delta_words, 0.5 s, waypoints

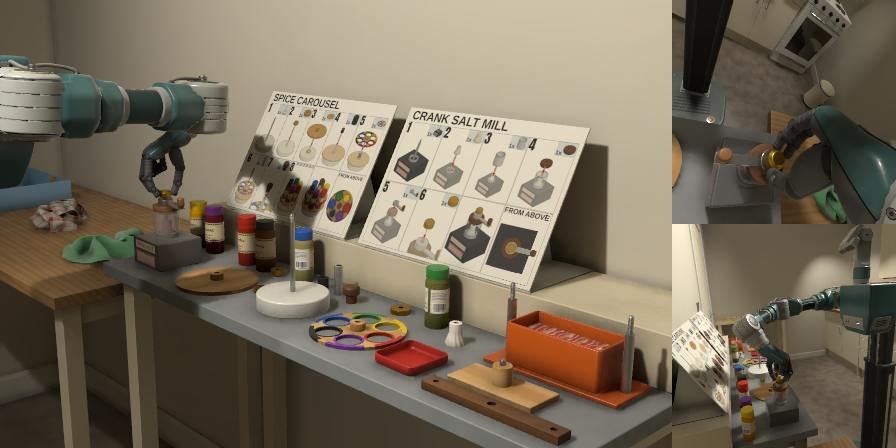R -378 404 1933, 1 100 -1, -95 1 -30, 21, tips 17 25 124, 24 62 125, 5 59 124, -10 43 56, -22 42 51. Camera 569, 0 24 97, 100 0 0

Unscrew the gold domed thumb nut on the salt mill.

R right 1 up 2 near 1 cw 61 open 7t499497499i500505500m500507500r500499502l500499501
